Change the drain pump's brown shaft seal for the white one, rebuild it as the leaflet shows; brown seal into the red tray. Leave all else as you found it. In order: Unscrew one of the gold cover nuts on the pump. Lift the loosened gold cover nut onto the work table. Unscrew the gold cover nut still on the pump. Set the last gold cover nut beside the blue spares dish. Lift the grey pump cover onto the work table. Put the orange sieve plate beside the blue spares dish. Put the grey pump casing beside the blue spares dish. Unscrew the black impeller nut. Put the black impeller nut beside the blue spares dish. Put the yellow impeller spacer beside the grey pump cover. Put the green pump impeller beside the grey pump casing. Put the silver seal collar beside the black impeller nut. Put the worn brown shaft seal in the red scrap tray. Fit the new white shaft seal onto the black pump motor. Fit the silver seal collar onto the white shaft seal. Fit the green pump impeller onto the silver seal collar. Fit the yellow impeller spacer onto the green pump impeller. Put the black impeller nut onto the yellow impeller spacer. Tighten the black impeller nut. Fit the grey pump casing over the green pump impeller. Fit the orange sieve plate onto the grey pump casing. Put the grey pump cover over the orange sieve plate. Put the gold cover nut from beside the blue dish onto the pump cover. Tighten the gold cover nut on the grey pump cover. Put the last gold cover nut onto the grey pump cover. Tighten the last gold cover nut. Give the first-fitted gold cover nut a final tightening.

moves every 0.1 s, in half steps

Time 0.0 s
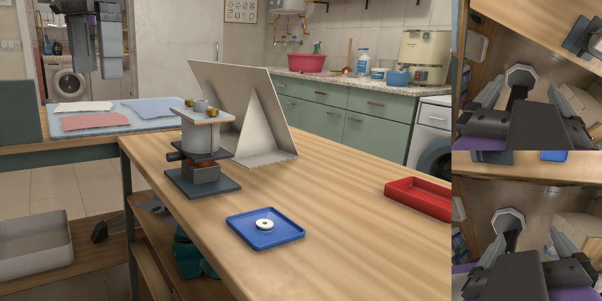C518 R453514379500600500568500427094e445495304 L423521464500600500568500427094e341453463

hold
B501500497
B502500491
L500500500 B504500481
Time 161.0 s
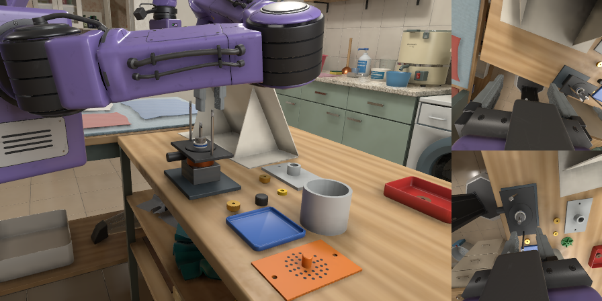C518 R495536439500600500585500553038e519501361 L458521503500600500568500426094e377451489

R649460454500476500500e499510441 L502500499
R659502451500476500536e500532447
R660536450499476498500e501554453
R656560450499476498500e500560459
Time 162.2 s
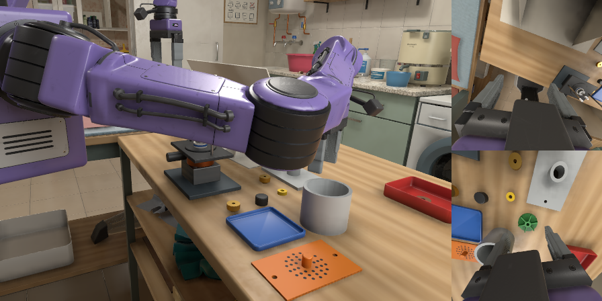C518 R555566421499600500560501580074e517524347 L458521503500600500568500426094e377451489

R504538500
hold
hold
hold
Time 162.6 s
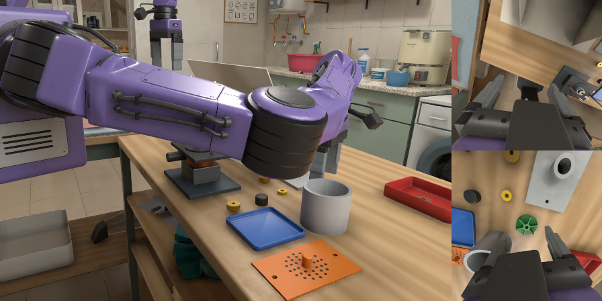C518 R555571421500600500560500580074e517526347 L458521503500600500568500426094e377451489

hold
R500520500
R500540500
R500556500
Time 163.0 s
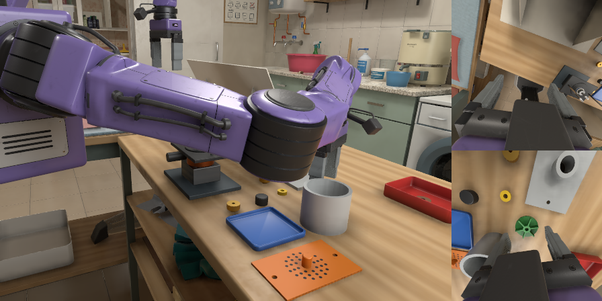C518 R555574421500600500560500580074e516527347 L458521503500600500568500426094e377451489

R500556500
R500548500
R500536500
R498522501
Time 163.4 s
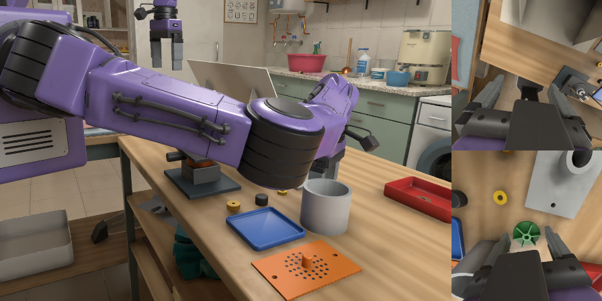C518 R555582421500600500560500580074e516529347 L458521503500600500568500426094e377451489

hold
hold
hold
R499498498499500498460
R499498498500500500460
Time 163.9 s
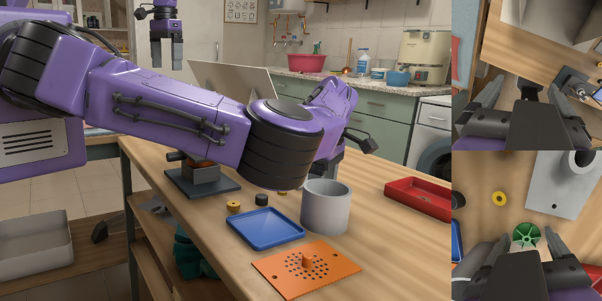C518 R555583421500600500560500580061e516529346 L458521503500600500568500426094e377451489

R500500500500500500460
R500500500500500500490e499508503
R500496500500500500490
R498474501500500500490
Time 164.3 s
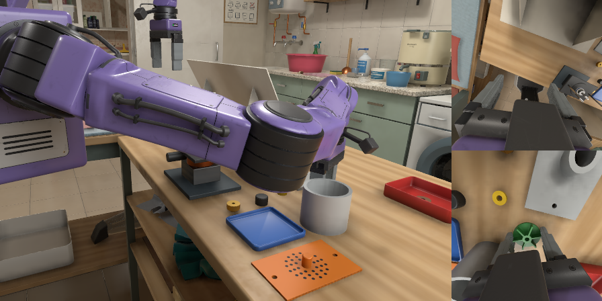C518 R555582421500600500560500580056e516530346 L458521503500600500568500426094e377451489

R494444501
R476404507
R452378513e509456500
R425368522e509454504
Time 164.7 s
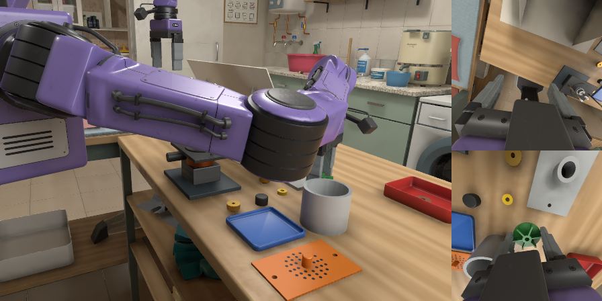C518 R552570422500600501560499580056e517525346 L458521503500600500568500426094e377451489

R406370528
R390380533
R380388536
R371400537
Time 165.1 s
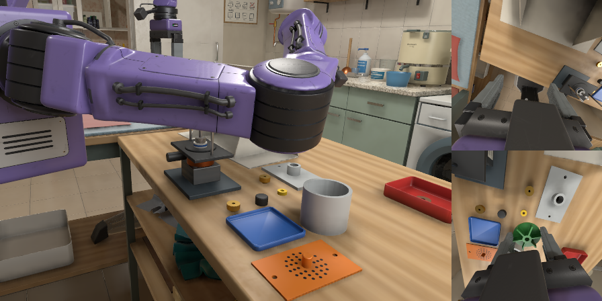C518 R536550427501600501560499580056e518517347 L458521503500600500568500426094e377451489

R365408538e506442535
R357418540e505444545
R352428543e503444558
R347448546e501450566
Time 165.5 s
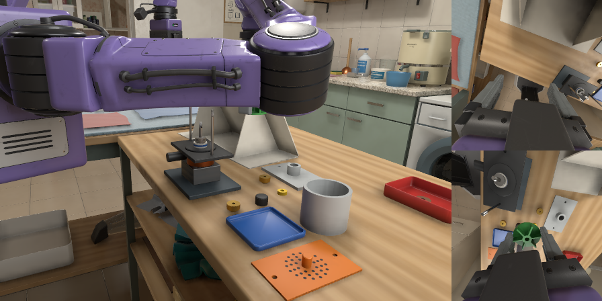C518 R513536433501600501560499580056e519507353 L458521503500600500568500426094e377451489

R348470545e498456570
R366508540e498482565
R393542531e498506554
R433560520e501528534
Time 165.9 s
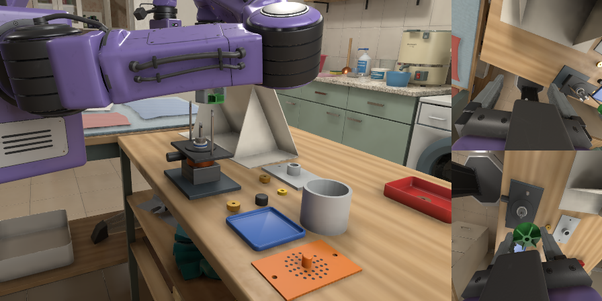C518 R491534440501600500560500580056e519503364 L458521503500600500568500426094e377451489

R467560510e501534518
R488540502e502526503
Re501518502
hold
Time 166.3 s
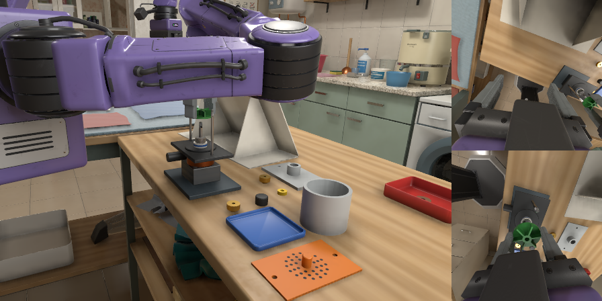C518 R487542441500600500560500580056e519507366 L458521503500600500568500426094e377451489

hold
L498500501
hold
R500506500
R500516500
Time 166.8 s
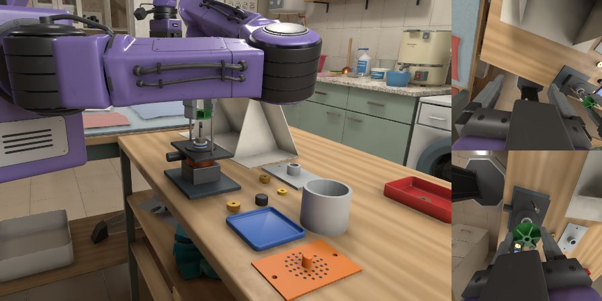C518 R487542441500600500560500580056e519508366 L458521503500600500568500426094e377450489

R500524500
R500528500
R500530500
R500528500
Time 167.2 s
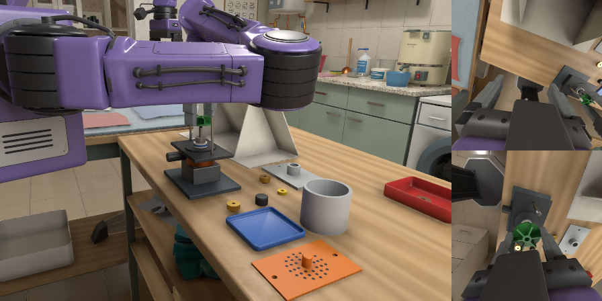C518 R487547441500600500560500580056e519510366 L458521503500600500568500426094e377450489

R500524500
hold
hold
hold
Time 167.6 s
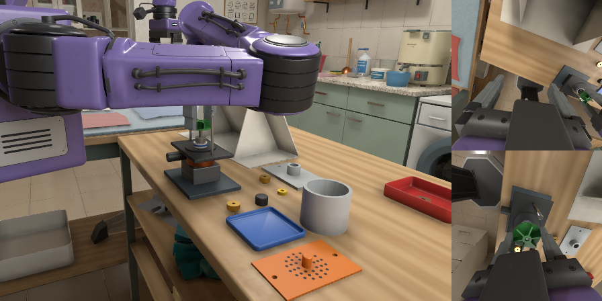C518 R487548441500600501560499580056e519511365 L458521503500600500568500426094e377450489

hold
R497508499
R496508500
hold
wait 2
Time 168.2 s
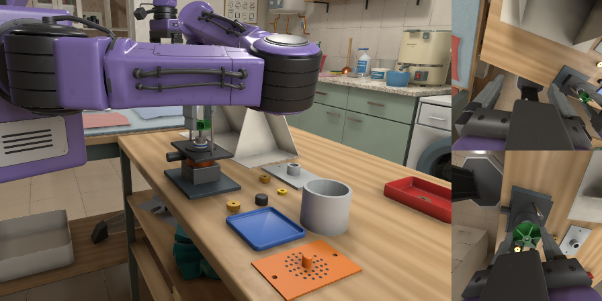C518 R487548441501600501560499580056e519511366 L458521503500600500568500426094e377450489

R497508499
hold
hold
R498508501
R498508504
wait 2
R498508501
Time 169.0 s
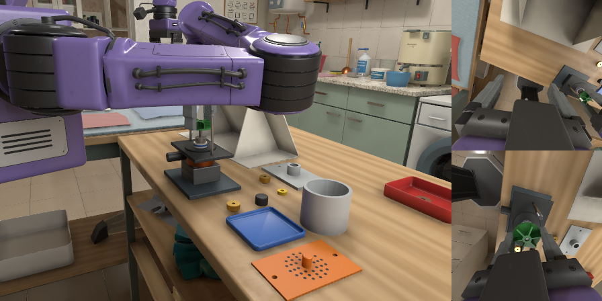C518 R487548441501600500560499580056e519511366 L458521503500600500568500426094e377450489

hold
hold
hold
R496508500
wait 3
R497508499 L500500500
hold
hold
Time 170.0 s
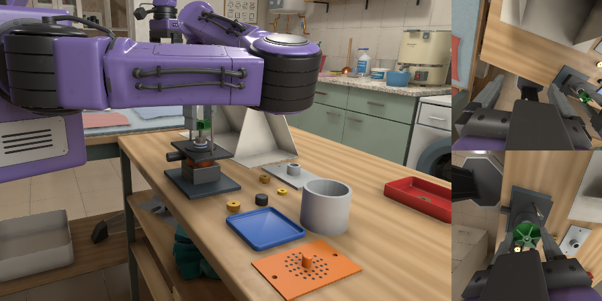C518 R487548441501600501560499580056e519511365 L458521503500600500568500426094e377450489

R500508500
R502508503
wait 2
R501508502
hold
R500508500
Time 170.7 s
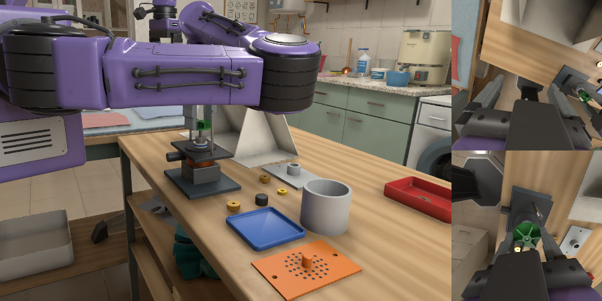C518 R487548441500600500560500580056e519511366 L458521503500600500568500426094e377450489

hold
hold
R497508499
R495508499
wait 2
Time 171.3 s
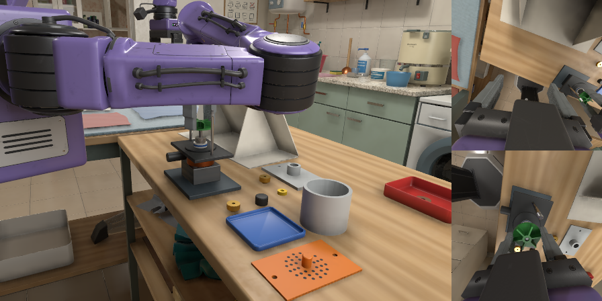C518 R487548441501600501560499580056e519511365 L458521503500600500568500426094e377450489

R496508498
R497508499
L500500500
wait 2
R501508497
R503506498
hold
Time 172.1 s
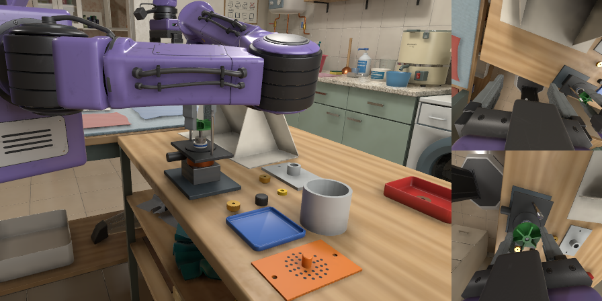C518 R487548441500600501560499580056e519511365 L458521503500600500568500426094e377450489

hold
R502508499e499510503
hold
R498502501
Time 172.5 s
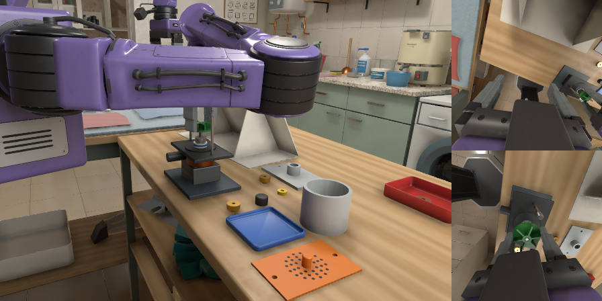C518 R487550441500600500560500580056e519512365 L458521503500600500568500426094e377451489

hold
hold
hold
R500512500
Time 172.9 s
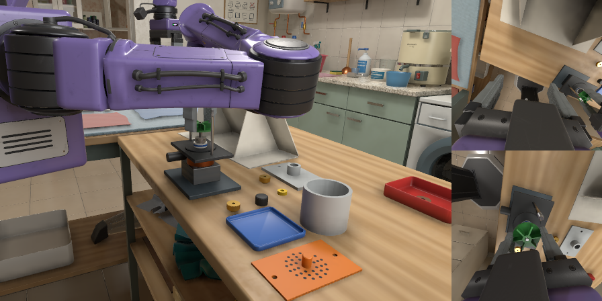C518 R487549441500600500560500580056e519512365 L458521503500600500568500426094e377451489

R500524500
R500528500 L498500501
R500526500
R500516500
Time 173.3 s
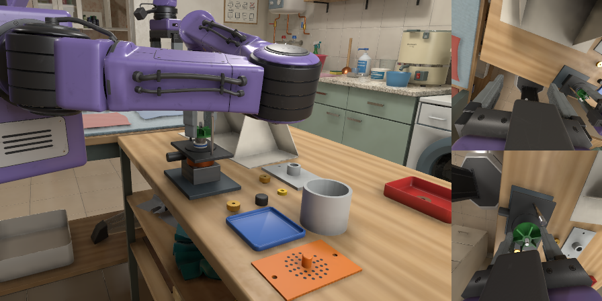C518 R487553441500600500560500580056e519514365 L458521503500600500568500426094e377451489

hold
hold
hold
R500502500500500500514
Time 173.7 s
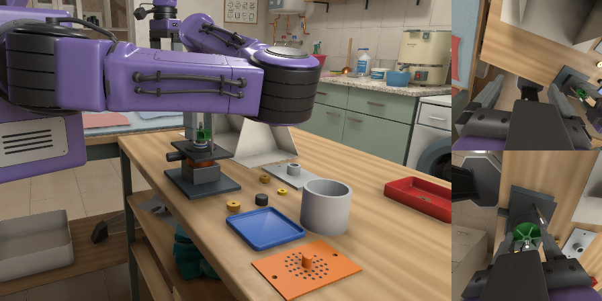C518 R487554441500600500560500580056e519515365 L458521503500600500568500426094e377451489

hold
hold
hold
R499484498
R499456498e499474507
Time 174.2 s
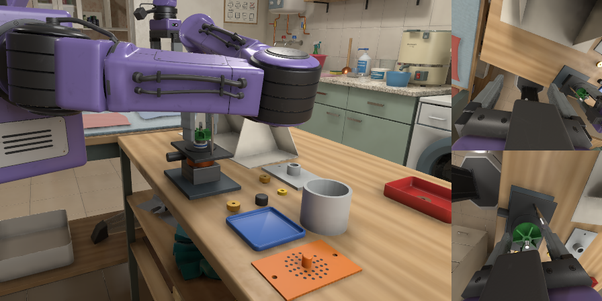C518 R487554441500600500560500580070e519515365 L458521503500600500568500426094e377451489

R506418499500496500500e500452504 Le500500500
R518380495500492500500e498432501
R543372487500486500500e497428486
R576390475500484500500e497448470 L502500499
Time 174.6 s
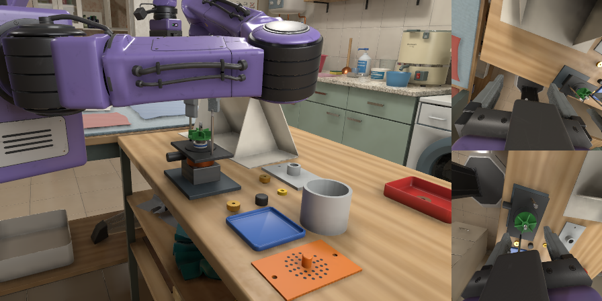C518 R490538440500600500557500582070e519506364 L458521503500600500568500426094e377450489

R606442467498480501500
R630500461500478500500
R637554458500476500470 L502500499
R636592459499476498500e498582444 Le500500500
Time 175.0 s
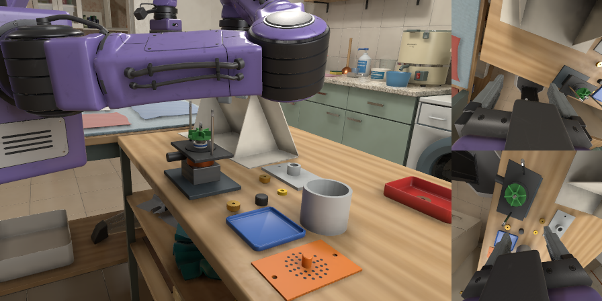C518 R508533435499600501546500589057e519507356 L458521503500600500568500426094e377451489

R623616462499478498500e494592453 L498500501
R610630467499478498500e489596460
R594638472499480498500
R577640474499482498500 L500500500
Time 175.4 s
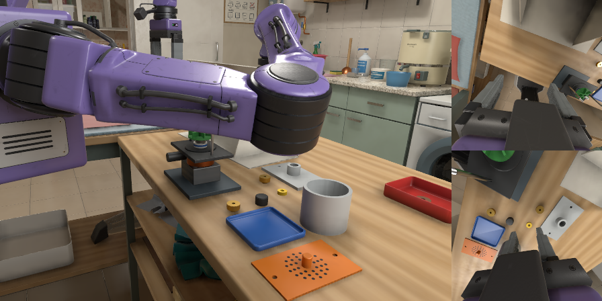C518 R527553429499600500535500594040e518521349 L458521503500600500568500426094e377451489

R554628481499486498500e486550476
R531602489
R513568495501496497500
R503536498
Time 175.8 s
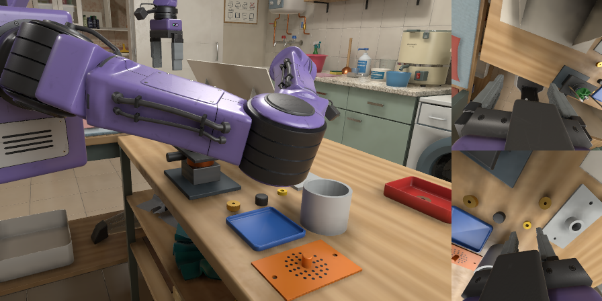C518 R535571427499600499529501596040e516528346 L458521503500600500568500426094e377451489

hold
R499504503
hold
hold
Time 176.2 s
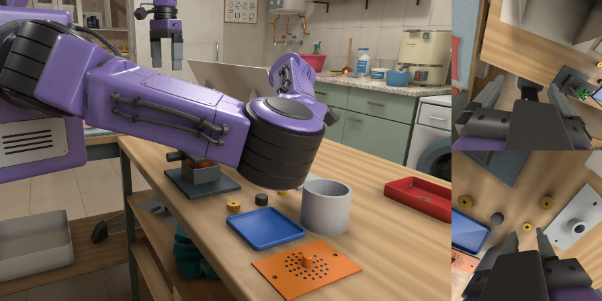C518 R535573427500600500529500596040e516529346 L458521503500600500568500426094e377451489

R499526503
R499550503
R498562501
R500554500
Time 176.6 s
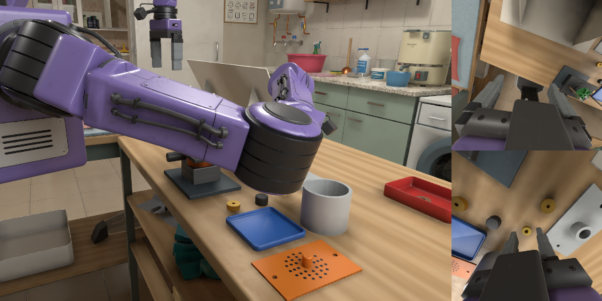C518 R535579427500600500529500596040e515531346 L458521503500600500568500426094e377451489

R500532500e495518499
hold
hold
hold
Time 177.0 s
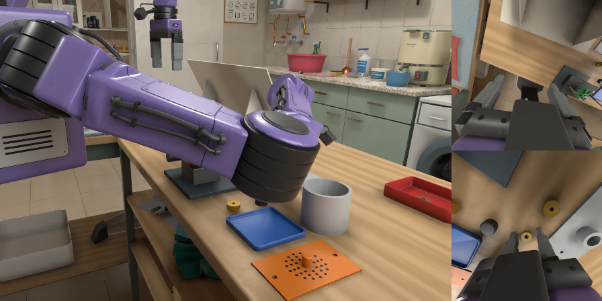C518 R535583427500600500529500596040e515533346 L458521503500600500568500426094e377451489

R500500500
hold
R500500500500500500460
hold
hold
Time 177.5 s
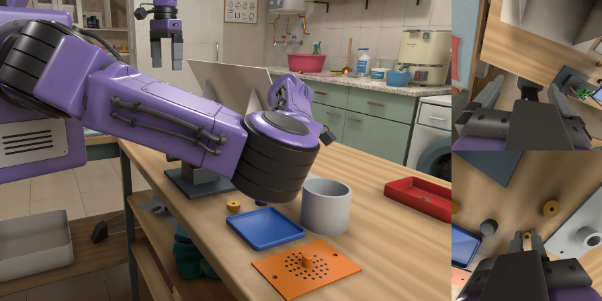C518 R535583427500600500529500596020e515533346 L458521503500600500568500426094e377451489

hold
R498486501
R498464501
R486430503
R468400509e512460505
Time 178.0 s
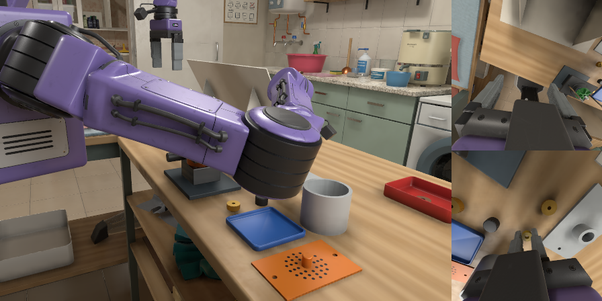C518 R534578427500600500529500596020e515531346 L458521503500600500568500426094e377451489

R446378515e514452513
R427372521e516446523
R413374524e515442531
R401380529
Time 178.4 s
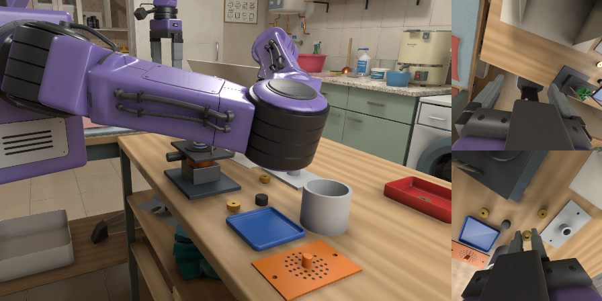C518 R524558430501600500529499596020e518523349 L458521503500600500568500426094e377451489

R395384530
R389392531
R383400532
R379410534e500428564
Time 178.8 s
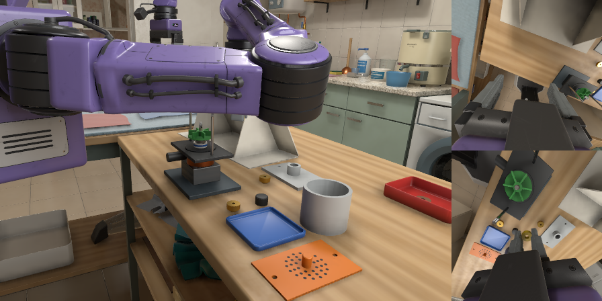C518 R507540435501600500529500596020e519510356 L458521503500600500568500426094e377451489

R385430533e496442566
R400456530
R425488522
R452516513
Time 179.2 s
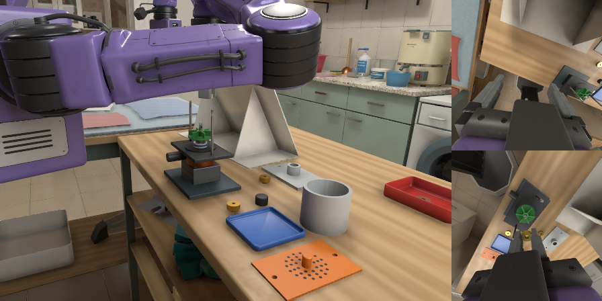C518 R490531440501600500529500596020e519502366 L458521503500600500568500426094e377451489

R478526506
R492522502
hold
hold
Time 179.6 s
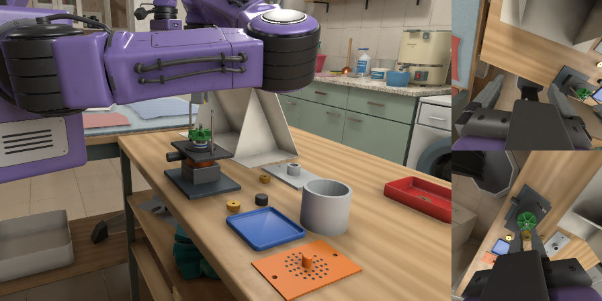C518 R487535441500600500529500596020e519504367 L458521503500600500568500426094e377451489

hold
R502524499
R502548499
R503562498
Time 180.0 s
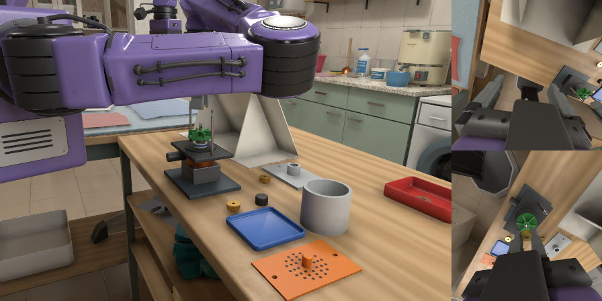C518 R487539441500600500529500596020e519506367 L458521503500600500568500426094e377451489

R502556499e504544495 L500500500
R500546500
R498538501
R500534500
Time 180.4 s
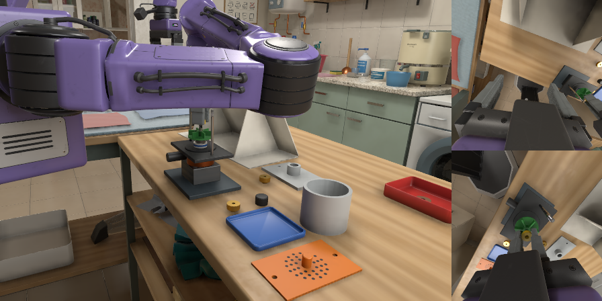C518 R487547441500600500529500596020e519512366 L458521503500600500568500426094e377451489

R500530500
R499522498
hold
hold
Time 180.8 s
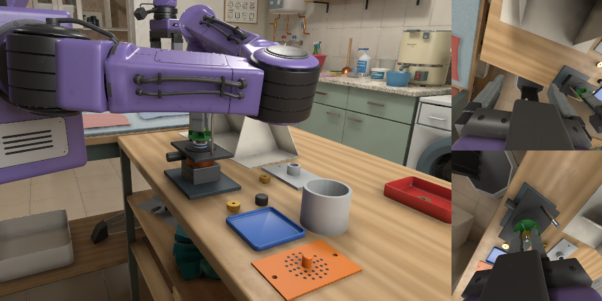C518 R487550441500600500529500596020e519515366 L458521503500600500568500426094e377451489

R500500500
hold
hold
R500500500500500500514
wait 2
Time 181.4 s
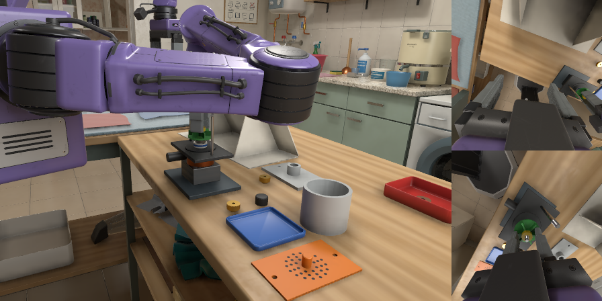C518 R487550441500600500529500596034e519515366 L458521503500600500568500426094e377451489

hold
R500486500
R500462500
R507428496500488500500e499460503
R516394488500464500500e499448498
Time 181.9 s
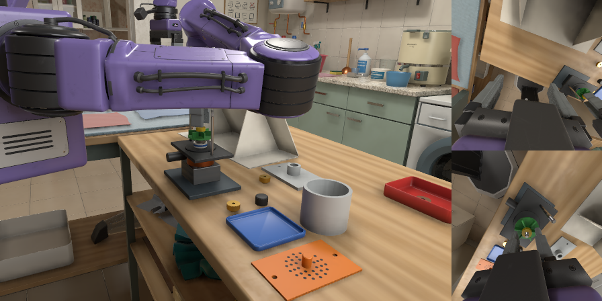C518 R487545441500600500528500596034e519511366 L458521503500600500568500426094e377451489

R535388473500440500500
R560408452500424500500
R584456434500410500500e499486418
R602508421500398500500e496516396
